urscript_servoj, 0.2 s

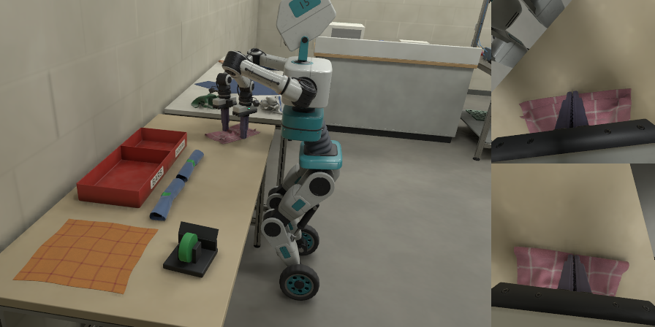R joints 96 26 -106 98 99 -75 -76, 433 -81 14, -7 5 -100, -58 -82 0, 2. L joints 112 5 -119 113 102 -58 63, 324 -5 14, 1 0 -100, 58 81 0, 2. Torso joints 294. Base. Camera 43 1951 770, 12 -90 -42, -99 -16 5
servoj([1.6780, 0.4594, -1.8534, 1.7105, 1.7230, -1.3049, -1.3208]) # right
rq_move(250) # right
servoj([1.9583, 0.0924, -2.0716, 1.9709, 1.7838, -1.0157, 1.0982]) # left
rq_move(250) # left
set_torso([0.294])
set_base([0.000, 0.000, 0.0000])

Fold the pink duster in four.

servoj([1.6755, 0.4618, -1.8557, 1.7106, 1.7206, -1.3018, -1.3139]) # right
rq_move(242) # right
servoj([1.9516, 0.0975, -2.0734, 1.9682, 1.7888, -1.0153, 1.0877]) # left
rq_move(240) # left
